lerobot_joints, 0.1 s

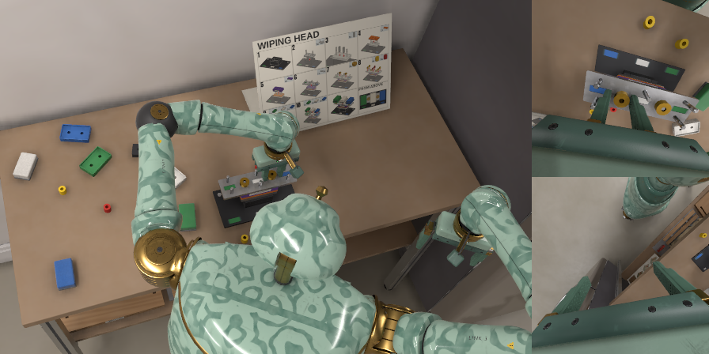R joints 19 134 7 131 163 -91 60, 300 -323 307, 0 0 -100, 0 100 0, 110. L joints 104 29 -103 102 122 -94 137, 470 109 108, 0 -1 -100, -61 79 -1, 32. Torso joints 323. Base. Camera -357 3 1506, 50 7 -86, 30 -95 9
{"right_j1.pos": 19.4, "right_j2.pos": 134.1, "right_j3.pos": 6.7, "right_j4.pos": 131.5, "right_j5.pos": 163.0, "right_j6.pos": -91.0, "right_j7.pos": 60.4, "right_grip.pos": 100, "left_j1.pos": 104.2, "left_j2.pos": 29.3, "left_j3.pos": -103.4, "left_j4.pos": 101.9, "left_j5.pos": 122.0, "left_j6.pos": -94.0, "left_j7.pos": 137.5, "left_grip.pos": 29, "t1.pos": 323.4, "forward.pos": 0.0, "left.pos": 0.0, "turn_left.pos": 0.0}

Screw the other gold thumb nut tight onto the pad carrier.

{"right_j1.pos": 19.3, "right_j2.pos": 134.1, "right_j3.pos": 6.6, "right_j4.pos": 131.4, "right_j5.pos": 162.9, "right_j6.pos": -91.0, "right_j7.pos": 60.3, "right_grip.pos": 100, "left_j1.pos": 104.3, "left_j2.pos": 29.1, "left_j3.pos": -103.4, "left_j4.pos": 101.6, "left_j5.pos": 122.2, "left_j6.pos": -94.0, "left_j7.pos": 137.4, "left_grip.pos": 2, "t1.pos": 323.3, "forward.pos": 0.1, "left.pos": -0.1, "turn_left.pos": 0.0}
